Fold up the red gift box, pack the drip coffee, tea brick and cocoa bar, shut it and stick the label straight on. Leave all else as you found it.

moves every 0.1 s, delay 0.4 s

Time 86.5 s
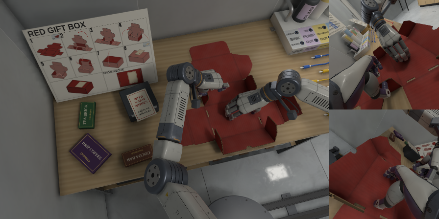C568 R578727333499600501403499476081t516498624i520592625m504595625r487595621l472595607e671676302 L550716352521598506405522477025t514480605i516423607m506456574r490460566l479461559e504679268

L514518505502500489500t501502500
L512520505t502502500
L510521504
L506519504
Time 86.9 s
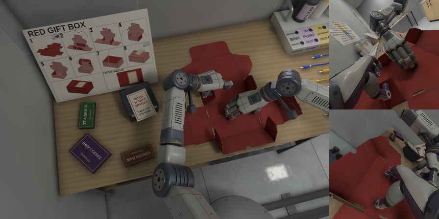C568 R578727333499600501403499476081t516498624i520592625m504595625r487595621l472595607e671676302 L556718353545589511414546479029t514483606i516423607m506456574r490460566l479461559e509684267

L502513503
L500506502
L498500501499500502500
L496492501499500503500
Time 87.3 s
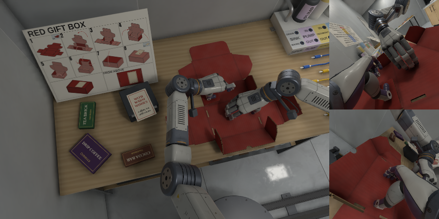C568 R578727333499600501403499476081t516498624i520592625m504595625r487595621l472595607e671676302 L561725354549587512416550479030t516484607i516423607m506456574r490460566l479461559e514684268

L491485500498500508500
L487482498497500512500e480491499
L483483497496500514500e478488501
L479486497495500515500t500500499
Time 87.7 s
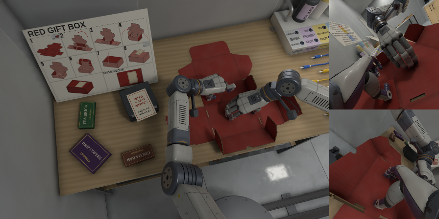C568 R578727333499600501403499476081t516498624i520592625m504595625r487595621l472595607e671676302 L560724355546588512414547479030t516484607i516423607m506456574r490460566l479461559e513684268

L476491496495500514500t500499500
L476495496496500514500
L477500496497500512500
L478500496497500510500
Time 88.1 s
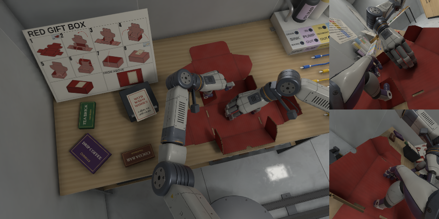C568 R578727333499600501403499476081t516498624i520592625m504595625r487595621l472595607e671676302 L554717353530595508408531477030t516484607i516423607m506456574r490460566l479461559e506681268

L477492493498500507500
L475483487
L470486476499500502500
L465496465
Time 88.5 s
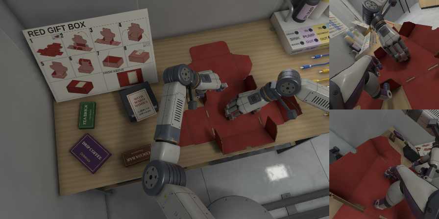C568 R578727333499600501403499476081t516498624i520592625m504595625r487595621l472595607e671676302 L545716350515599504404515476029t516483607i516423607m506456574r490460566l479461559e500677267

L461504459498501501500
L460506457499501502500
L461506457
L462508457499500502500
